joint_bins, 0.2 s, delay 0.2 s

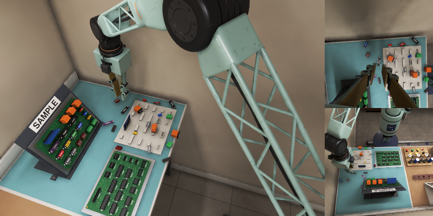R joints 31 44 79 0 56 70, 802 -469 131, 0 0 -100, -98 20 0, 25. Torso joints 28. Camera 388 162 907, 20 -60 -77, -95 -31 -1

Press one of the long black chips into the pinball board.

128 134 133 128 117 128 27 128
